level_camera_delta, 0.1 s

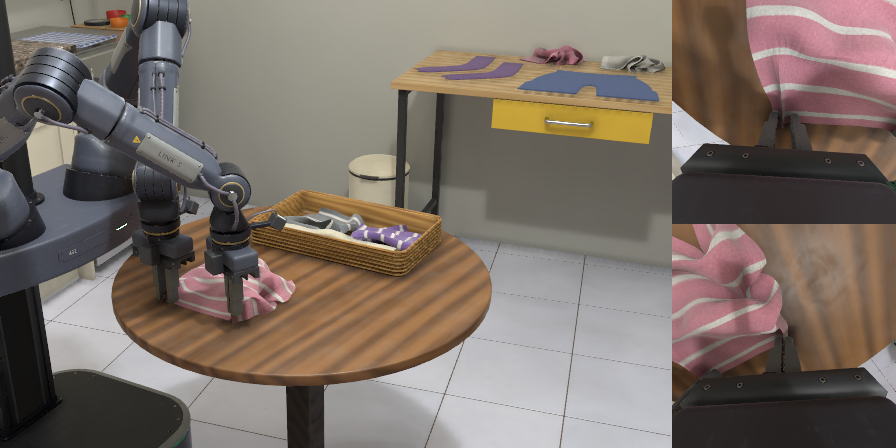R -177 698 1280, 1 100 0, 55 -1 -84, 2. L -313 717 1364, 0 100 0, 84 0 -55, 18. Camera 731, 0 39 92, 100 0 0

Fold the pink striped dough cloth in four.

R500500500500500500498 L503503499500500500495
